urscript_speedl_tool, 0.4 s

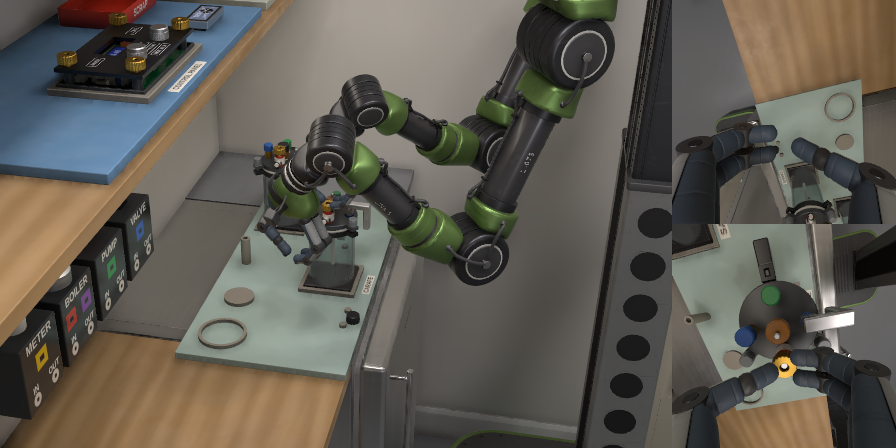R -11 909 1700, 0 100 0, 94 0 -33, 11, tips 0 -14 127, 12 14 130, -12 15 131. L -66 870 1440, 0 100 0, -86 -1 52, 13, tips 0 16 129, 12 -15 131, -12 -15 130. Base. Camera 1117, 0 49 87, 100 0 0

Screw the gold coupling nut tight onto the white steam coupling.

speedl(in_tool([0.000, 0.000, 0.000, 0.00, 0.00, 0.00]), a=5) # right
rq_move(211) # right
set_thumb([0.000, -0.030, 0.008]) # right
set_index([0.000, 0.032, 0.008]) # right
set_middle([0.000, 0.034, 0.009]) # right
speedl(in_tool([0.000, 0.000, 0.000, 0.00, 0.00, 0.00]), a=5) # left
rq_move(228) # left
set_thumb([0.000, 0.000, 0.000]) # left
set_index([0.000, 0.000, 0.000]) # left
set_middle([0.000, 0.000, 0.000]) # left
set_base([0.000, 0.000, 0.000])
